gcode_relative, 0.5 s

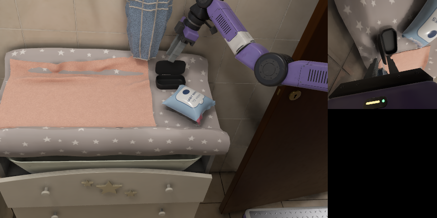R 841 -508 294, 40 6 -91, -5 100 5, 30. Camera 1051 519 1092, -14 -68 -72, -99 9 11

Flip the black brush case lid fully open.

G91 G1 X-11.8 Y26.2 Z48.7 A-11.3 B-0.5 C-0.2 S55.3
